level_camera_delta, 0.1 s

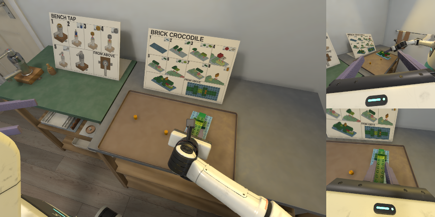R 124 608 346, 31 64 70, 91 0 -40, 30. L -424 427 301, 96 7 26, 27 -29 -92, 128. Base. Camera 692, -1 80 60, 100 1 0

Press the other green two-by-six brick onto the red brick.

R500503501500500500470 B500500500
